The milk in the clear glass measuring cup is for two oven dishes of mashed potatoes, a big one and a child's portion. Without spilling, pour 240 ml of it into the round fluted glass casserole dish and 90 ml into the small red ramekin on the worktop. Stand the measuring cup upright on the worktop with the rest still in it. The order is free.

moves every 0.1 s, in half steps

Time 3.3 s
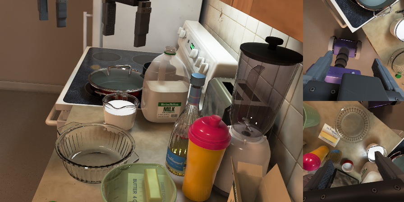C526 R488545416500600500426500567094e419495389 L426556484500600500574500433094e351497476

R500500500500500500460
R499504504500498500460
R499508511498496501460
R499518523496494501500
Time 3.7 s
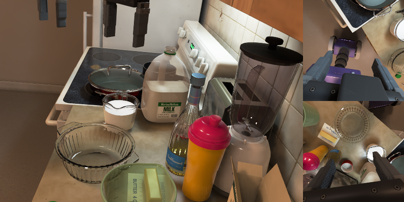C526 R488546417500600499424500565078e419496390 L426556484500600500574500433094e351497476

R499528536497492503461
R500540551495486504500
R500550563493482504500
R499558574493480504500
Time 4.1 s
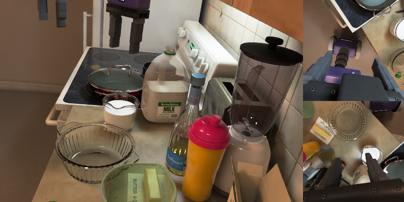C526 R488556429497600495418501557054e424498395 L426556484500600500574500433094e351497476

R500560578491480503500
R500562578491478503500
R498562578491478503500
R498562578491478503500
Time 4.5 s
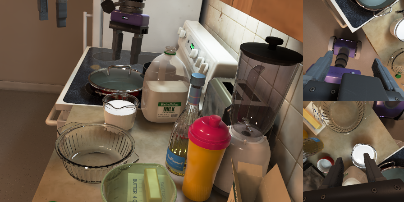C526 R488569446496599487409502542047e431504407 L426556484500600500574500433094e351497476

R501562580491478503500
R501562580490478501500
R500562578492478501500
R500560576492478501500
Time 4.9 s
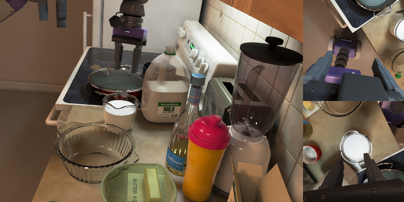C526 R488582463497598479404503527047e436515422 L426556484500600500574500433094e351497476

R501558573492478501500
R500552565492482501500
R501542554494486500500
R502530537496490499500
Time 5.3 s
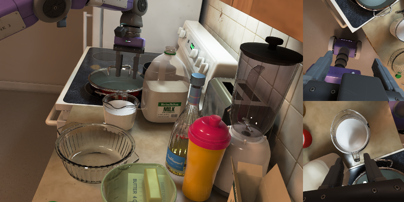C526 R488593477499596473401503514047e438529436 L426556485500600500574500433094e351497476

R500520525497492499500
R500510513
hold
R502500499500500500500
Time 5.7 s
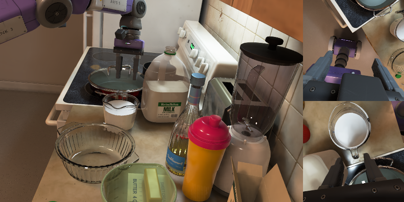C526 R488595479500596472401504512047e438533440 L426556484500600500574500433094e351497476

hold
hold
R500504500
R500512500
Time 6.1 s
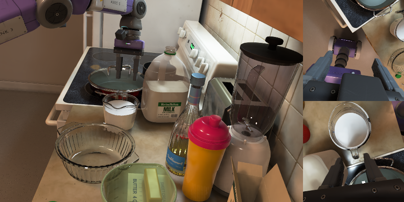C526 R488595479500596472401504512047e438533440 L426556484500600500574500433094e351497476

R500524500499498503500
R500538500497498503500
R499550498497498503500
R499556496497496503500
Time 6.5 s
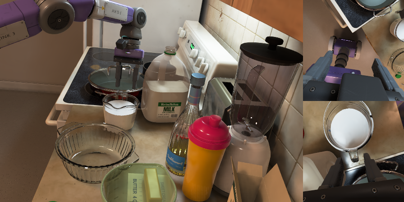C526 R488604479499595470401502510047e439537441 L426556484500600500574500433094e351497476

R498556494
R499552492499498503500
R499546490
R500542487
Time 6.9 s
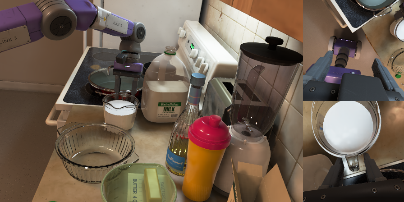C526 R488615477497595469400500508047e441541441 L426556484500600500574500433094e351497476

R498538488
R499532490
R499524492
R500516494
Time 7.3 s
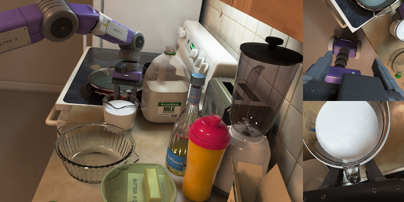C526 R488622475498595469400500508047e442542440 L426556484500600500574500433094e351497476

R499508498
R500502500
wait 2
R500500500500500500460
R500500500500500500460
R500500500500500500460
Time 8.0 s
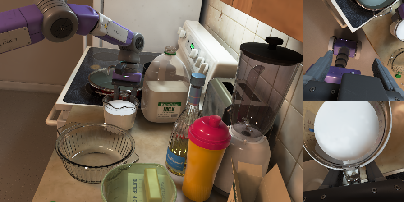C526 R488622474498595469400500508047e442542440 L426556484500600500574500433094e351497476

hold
R500500500500500500460
R500500500500500500471
hold
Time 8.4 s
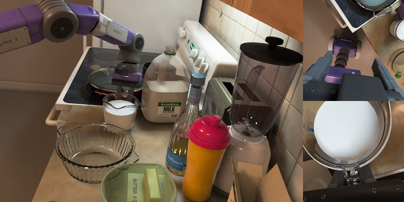C526 R488622474498595469400500508025e442542440 L426556484500600500574500433094e351497476

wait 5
R500494500
R499486498
R499468496500498500500
R497448492500494500500
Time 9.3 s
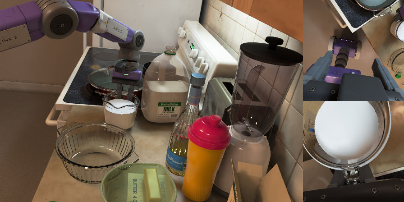C526 R488619474498596471400500507025e442539439 L426556485500600500574500433094e351497476

R496426482497492499500
R492408477496488499500
R491400473496486501500
R491402472496484501500
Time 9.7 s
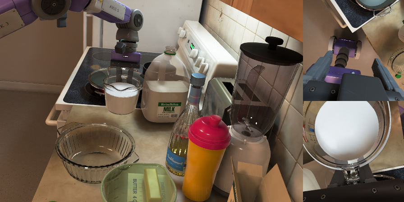C526 R487601469501596472400500498025e439526432 L426556484500600500574500433094e351497476

R492416469498480501500
R494430470498476501500
R499452473498472501500
R502470474500470500500
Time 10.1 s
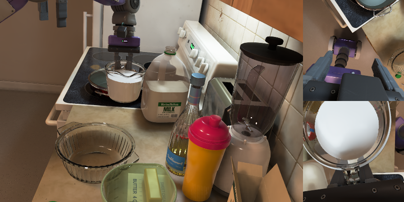C526 R486589463506596474402500478025e435515424 L426556484500600500574500433094e351497476

R503484476500468500500
R504488473498466501500
R504490473498466501500
R504490473498464501500
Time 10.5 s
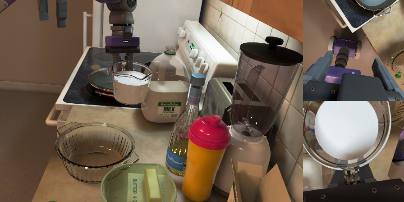C526 R487587458511597479411500454025e434510416 L426556484500600500574500433094e351497476

R506490473498464501500
R508490472500466500500
R511492475500466500500
R512492479498464501500
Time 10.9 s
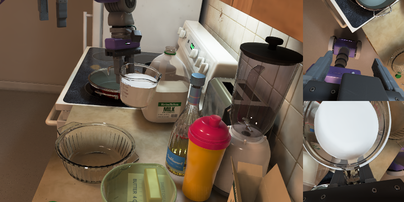C526 R489587452514598485427500432025e433507409 L426556484500600500574500433094e351497476

R515490480497464499500
R517492482499466498500
R520498485500466500500
R521508487498464501500
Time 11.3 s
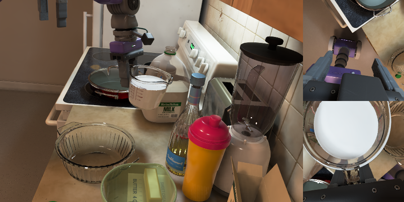C526 R493588449515598490448500414025e433507405 L426556484500600500574500433094e351497476

R526520489500464500500
R527532491500464500500
R529540493500466500500
R530542494500468500500e530534490
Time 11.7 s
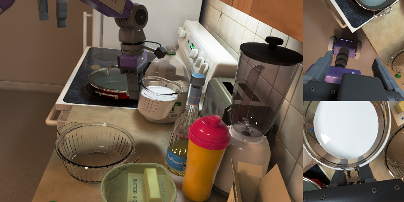C526 R499596447514599496473500404025e438511403 L426556484500600500574500433094e351497476

R528536495497472499500e528532491
R522528495499478498500e520522496
R515512499499486496500e508510499
R508504497499492496500e503504501
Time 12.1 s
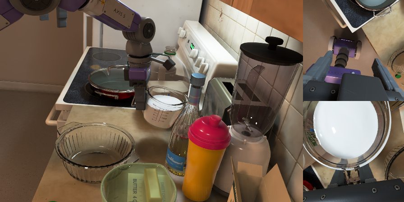C526 R504603446513599497488499401025e443518401 L426556484500600500574500433094e351497476

Re498496501
R500494500501500496500
hold
R499492498500500494500
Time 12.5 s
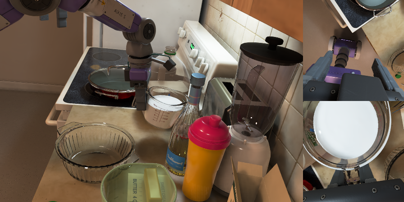C526 R504603446513599498489500401025e444518401 L426556484500600500574500433094e351497476

hold
R500492500501500496500
hold
hold
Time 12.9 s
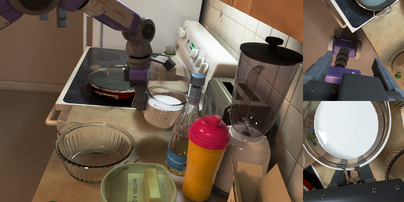C526 R504603446514599499489500401025e443517401 L426556484500600500574500433094e351497476

hold
hold
hold
hold
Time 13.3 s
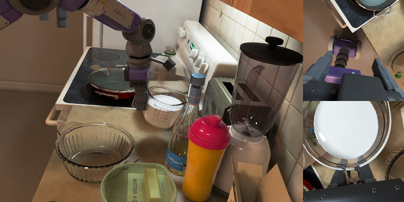C526 R504603446514599499489500401025e443517401 L426556484500600500574500433094e351497476

hold
hold
hold
hold
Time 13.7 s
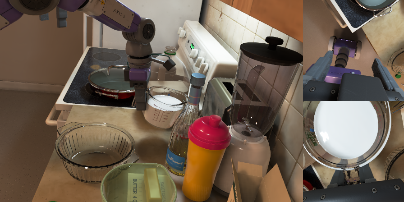C526 R504603446514599499489500401025e443517401 L426556484500600500574500433094e351497476

R500492500501500497500
R498492501501500502500
R497492499500500506500
R496492499501500510500
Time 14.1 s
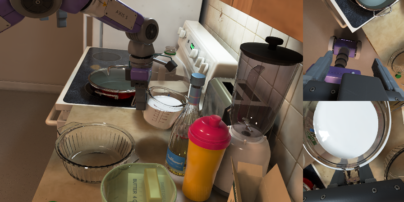C526 R503603446508600499489500401025e444519401 L426556484500600500574500433094e351497476

R496492501501500510500
R496492501501498510500
R496494501501498508500
R498496501502500506500
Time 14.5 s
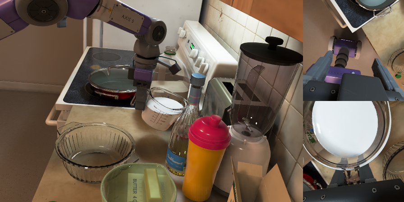C526 R502603447498600501490501401025e447523402 L426556484500600500574500433094e351497476

R498494501501502504500
R499494498501500502500
R500494500501500502500
R500494500501500502500
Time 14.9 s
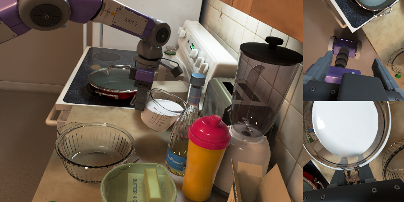C526 R502603447493600502489501401025e448525402 L426556484500600500574500433094e351497476

R500494500499500503500
R500492500499500503500
R500492500501500504500
R501492502501500502500
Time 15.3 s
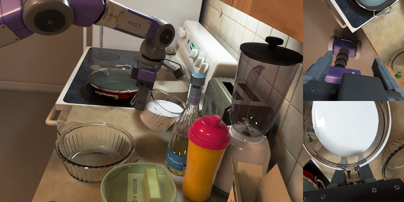C526 R502603446487599502489501401025e449527403 L426556484500600500574500433094e351497476

R500494500501500502500
R501490502501500502500
R502490499501500504500
R500490500501500504500
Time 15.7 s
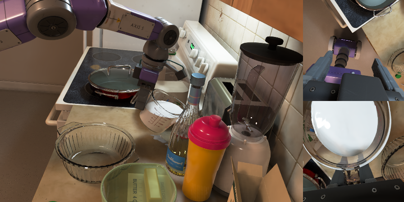C526 R502602447482598503489501401025e451530404 L426556484500600500574500433094e351497476

R500492500501500502500
R502492499501500502500
R502490499499500503500
R500492500499500504500
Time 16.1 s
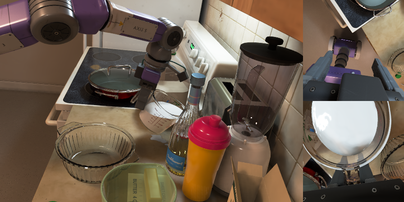C526 R502602446478597503489501401025e452533405 L426556484500600500574500433094e351497476

R501490502501500504500
R502492499501500502500
R502490499501500502500
R502490499501500502500
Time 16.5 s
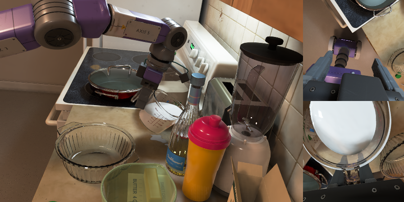C526 R502601446473596504489501401025e453536407 L426556484500600500574500433094e351497476

R503492501500500500500
R502494499500500500500
hold
hold
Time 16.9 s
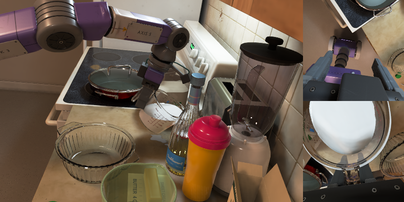C526 R502601446472596504489501401025e453538408 L426556484500600500574500433094e351497476

hold
hold
hold
hold
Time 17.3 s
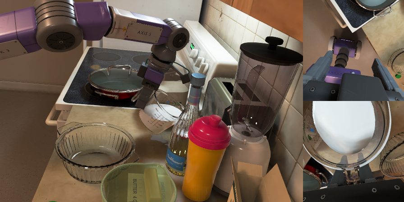C526 R502601446472596504489501401025e453538408 L426556484500600500574500433094e351497476

hold
R500494500499500496500
R501496502499500490500
R501500502499500484500
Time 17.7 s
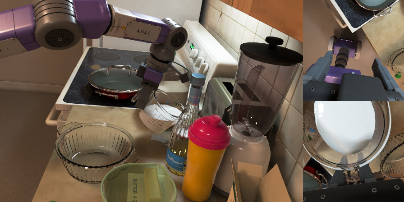C526 R502602447475597504489501401025e453536407 L426556484500600500574500433094e351497476

R500500500497500478500
R499500498496500474500
R500498500498500473500
R502496499499500477500
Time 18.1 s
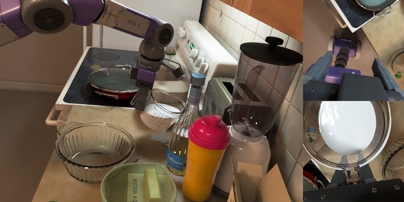C526 R502603447491600502489501401025e449527403 L426556484500600500574500433094e351497476

R502494499499500485500
R502494499499500492500
hold
R500492500499500496500
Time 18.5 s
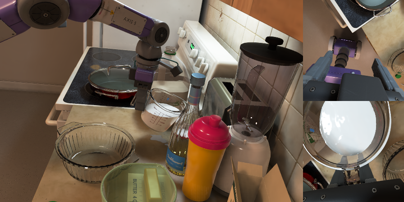C526 R502603446495600502489501401025e448524402 L426556484500600500574500433094e351497476

hold
hold
hold
hold
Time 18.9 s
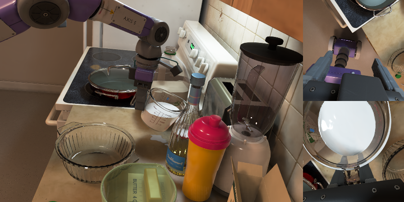C526 R502603446495600501489501401025e447524402 L426556484500600500574500433094e351497476

hold
hold
hold
hold
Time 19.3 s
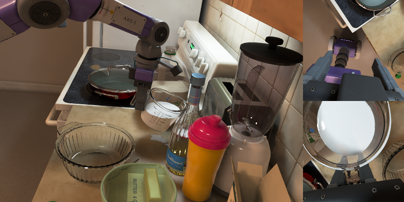C526 R502603446495600501489501401025e448524402 L426556484500600500574500433094e351497476

hold
hold
hold
hold
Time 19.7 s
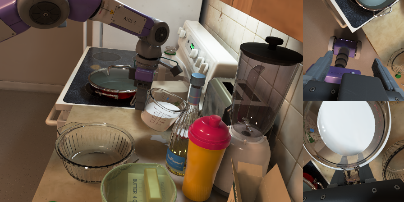C526 R502603446495600501489501401025e448524402 L426556484500600500574500433094e351497476

hold
hold
hold
hold
